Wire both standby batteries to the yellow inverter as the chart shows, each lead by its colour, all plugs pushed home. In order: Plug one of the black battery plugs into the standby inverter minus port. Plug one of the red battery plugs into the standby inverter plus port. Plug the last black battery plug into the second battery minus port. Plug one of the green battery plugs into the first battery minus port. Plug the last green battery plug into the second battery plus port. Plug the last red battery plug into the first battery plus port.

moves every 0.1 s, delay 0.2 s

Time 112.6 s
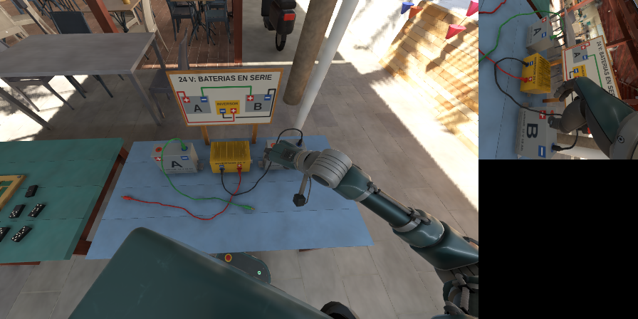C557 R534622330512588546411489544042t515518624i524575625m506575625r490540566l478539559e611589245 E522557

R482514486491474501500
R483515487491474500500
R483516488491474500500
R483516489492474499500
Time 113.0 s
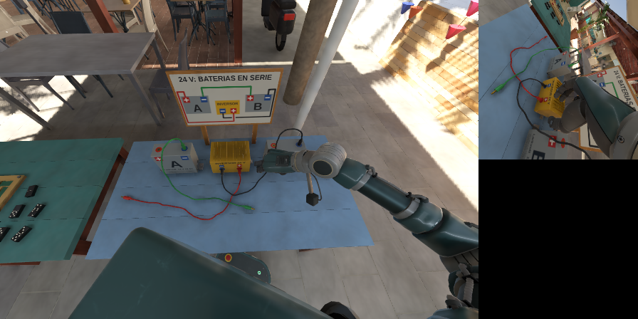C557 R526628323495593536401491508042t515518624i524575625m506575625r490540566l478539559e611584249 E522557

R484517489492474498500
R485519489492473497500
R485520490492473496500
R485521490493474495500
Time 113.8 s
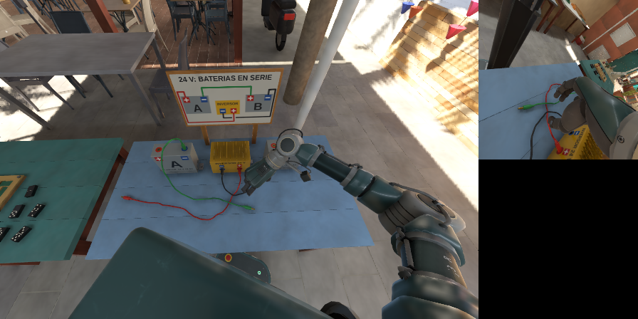C557 R514645314487599505422493437042t515518624i524575625m506575625r490540566l478539559e595589271 E522557

R487532492496474493500e460508524
R488539492496475492500e457510521
R489543493497477492500e455512517
R492541494498482494500
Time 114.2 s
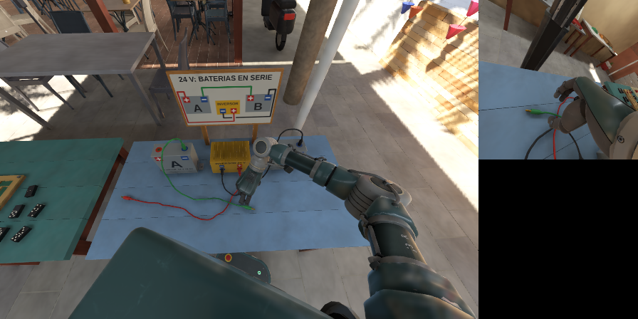C557 R510658310497600495451494413042t515518624i524575625m506575625r490540566l478539559e579591283 E522557

R495536496500488496500
R497528498500494498500
R499518499500497499500
R499509499
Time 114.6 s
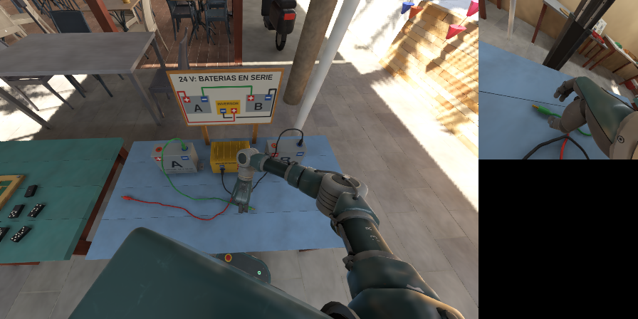C557 R508675308506599492472494404042t515518624i524575625m506575625r490540566l478539559e564597287 E522557

R499502499501500500500
hold
hold
hold
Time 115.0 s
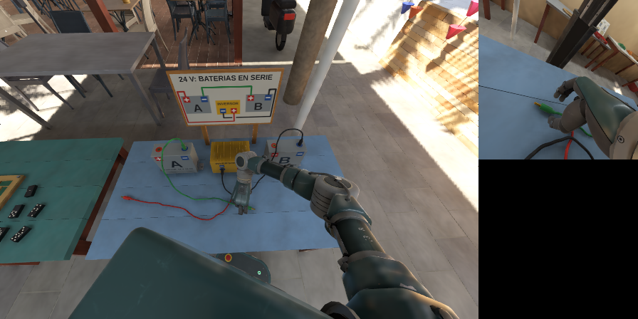C557 R507678308507599492473494404042t515518624i524575625m506575625r490540566l478539559e560599287 E522557

R500503500t500504500i500496500m500495500
R500507499
R500510499t500504500i500496500m500495500
R499511499500499500500t500504500i500496500m500495500
R499511499i500496500m500495500
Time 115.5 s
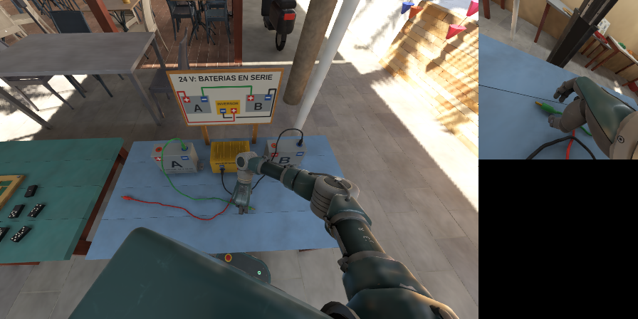C557 R508679308507599493473495404036t515521624i524572625m506571625r490540566l478539559e560599287 E522557

R500509499t500503500i500496500m500495500
R500506499t500503500i500496500m500495500e496506496
R499504499t500503500i500496500m501495500e496506496
Rt500503500i500496500m501495500e497504497
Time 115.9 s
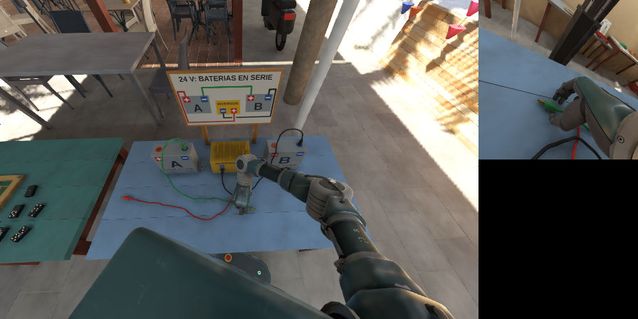C557 R508684308507599492474494404027t515524624i524567625m506566625r490540566l478539559e558601286 E522557

Rt500504500i500496500m500495500
Ri500496500m500494500
Rt500504500i500495500m500494500
Rt500504500i500495500m500494499
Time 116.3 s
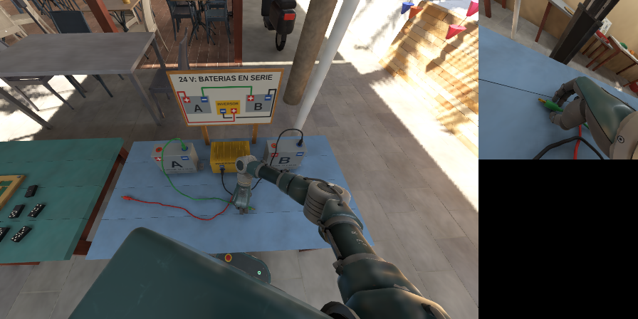C557 R508685308507599493474495404018t515528624i524563625m507560626r490540566l478539559e557603285 E522557

Rt500499500i500495500m500499499
hold
Rt500508498i499497499m499496498r500500499
Rt501518495i498495498m499492497r500500497l501501498
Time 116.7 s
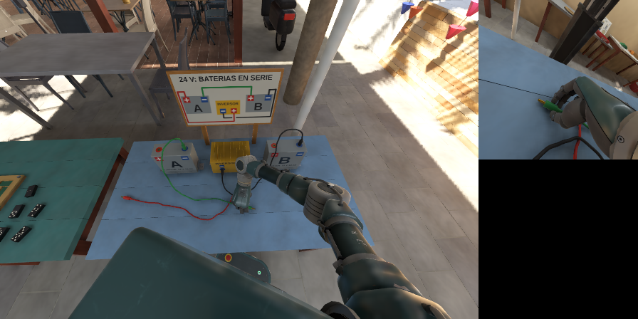C557 R508685308507599493474495404012t515529625i524558626m507555626r490540566l478539559e557603285 E522557

Rt502523493i498493497m499490496
Rt502521493r500500497l501501497
Ri498491497m499489495r500500497
R500500499i498490496l500500498
